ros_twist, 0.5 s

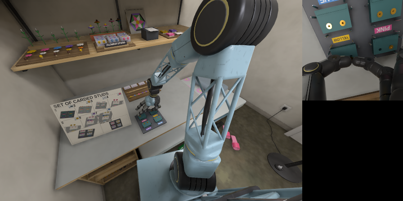R 533 72 820, 0 9 -100, -1 100 9, 0, tips 0 -14 158, 30 114 166, 0 9 160, -30 115 165. Base. Camera 18 186 1496, 67 -15 -72, -22 -98 0

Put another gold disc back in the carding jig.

twist: {linear: {x: 0.000, y: 0.000, z: -0.009}, angular: {x: 0.00, y: 0.00, z: 0.00}}
gripper: {position: 0.000}
thumb: {thumb_x: 0.000, thumb_y: 0.000, thumb_z: 0.000}
index: {index_x: 0.000, index_y: 0.000, index_z: 0.000}
middle: {middle_x: 0.000, middle_y: 0.000, middle_z: 0.000}
ring: {ring_x: 0.000, ring_y: 0.000, ring_z: 0.000}
cmd_vel: {linear: {x: 0.000, y: 0.000}, angular: {z: 0.000}}
